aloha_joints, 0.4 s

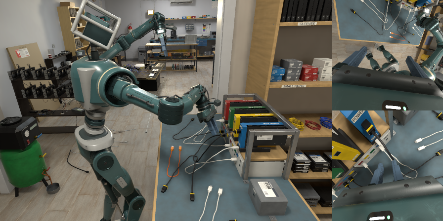R joints 64 81 -70 116 56 -92 102, 411 -472 1009, 19 -44 -88, -92 -39 0, 25. L joints 115 19 -75 70 -55 99 -153, 453 10 1329, -9 -43 -90, -59 -71 40, 110. Torso joints 461. Base. Camera -287 -1109 1514, 51 77 -39, 83 -56 -3
[2.008, 0.330, -1.315, 1.218, -0.966, 1.723, -2.673, 1.00, 1.116, 1.414, -1.227, 2.021, 0.973, -1.606, 1.774, 0.22, 0.461, 0.000, 0.000, 0.000]

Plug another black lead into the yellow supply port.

[2.009, 0.330, -1.315, 1.219, -0.966, 1.723, -2.672, 1.00, 1.059, 1.677, -1.222, 2.156, 1.088, -1.653, 2.078, 0.22, 0.461, 0.000, 0.000, 0.000]
